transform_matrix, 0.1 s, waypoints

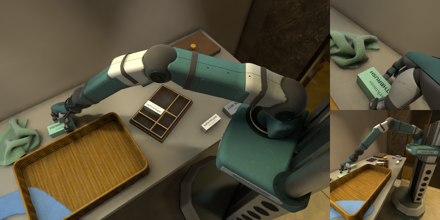R 749 319 853, 3 38 -93, 100 -7 1, 30, tips 15 15 125, 15 76 126, 6 44 67. Base. Camera 125 486 1704, 30 -46 -84, -84 -55 0
matrix: 0.064 0.997 0.032 0.749 0.923 -0.071 0.377 0.319 0.379 0.005 -0.925 0.853; gripper: 0.030; thumb: 0.015 0.015 0.125; index: 0.015 0.076 0.126; middle: 0.006 0.044 0.067
base: 0.000 0.000 0.000

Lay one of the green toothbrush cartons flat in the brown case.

matrix: -0.287 0.958 -0.019 0.749 0.954 0.288 0.083 0.321 0.084 0.006 -0.996 0.854; gripper: 0.015; thumb: 0.015 0.020 0.123; index: 0.016 0.070 0.125; middle: 0.006 0.044 0.066
base: 0.001 0.000 -0.001
